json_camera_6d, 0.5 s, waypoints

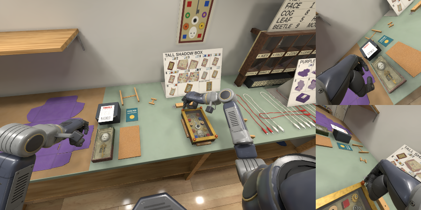R 156 11 722, -32 54 78, -73 -66 16, 0, tips 21 44 81, 18 45 124, 7 44 75, -10 40 66, -22 39 60. L -309 139 518, 0 68 73, 2 73 -68, 9, tips 18 -30 107, 18 -64 108, 7 -44 74, -10 -40 66, -22 -39 59. Base. Camera 618, 0 -68 -74
{"right": {"position": [0.156, 0.011, 0.722], "rotation": [-0.600, 0.520, -0.608, -0.734, -0.661, 0.159], "gripper": 0.000, "thumb": [0.021, 0.044, 0.081], "index": [0.018, 0.045, 0.124], "middle": [0.007, 0.044, 0.075], "ring": [-0.010, 0.040, 0.066], "little": [-0.022, 0.039, 0.060]}, "left": {"position": [-0.309, 0.139, 0.518], "rotation": [1.000, -0.011, 0.013, 0.017, 0.734, -0.679], "gripper": 0.009, "thumb": [0.018, -0.030, 0.107], "index": [0.018, -0.064, 0.108], "middle": [0.007, -0.044, 0.074], "ring": [-0.010, -0.040, 0.066], "little": [-0.022, -0.039, 0.059]}, "base": [0.000, 0.000, 0.000]}

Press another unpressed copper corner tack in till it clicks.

{"right": {"position": [0.154, 0.015, 0.728], "rotation": [-0.600, 0.521, -0.607, -0.734, -0.660, 0.159], "gripper": 0.000, "thumb": [0.021, 0.044, 0.080], "index": [0.017, 0.048, 0.125], "middle": [0.007, 0.044, 0.075], "ring": [-0.010, 0.040, 0.066], "little": [-0.022, 0.039, 0.060]}, "left": {"position": [-0.309, 0.139, 0.518], "rotation": [1.000, -0.011, 0.013, 0.017, 0.734, -0.679], "gripper": 0.009, "thumb": [0.018, -0.030, 0.107], "index": [0.018, -0.064, 0.108], "middle": [0.007, -0.044, 0.074], "ring": [-0.010, -0.040, 0.066], "little": [-0.021, -0.039, 0.059]}, "base": [0.000, 0.000, 0.000]}
